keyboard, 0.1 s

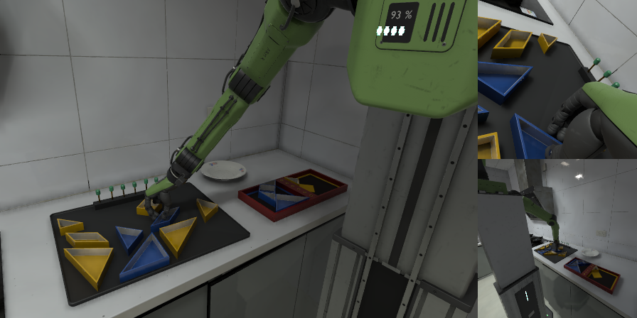R -223 521 812, 4 100 -1, -98 4 18, 13, tips 15 33 125, 24 61 126, 7 61 125, -10 40 66. Base. Camera 550, 2 36 93, 100 -6 0

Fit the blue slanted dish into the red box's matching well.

> x10 thumb 0 3 0 index 0 -3 0 middle 0 -2 0
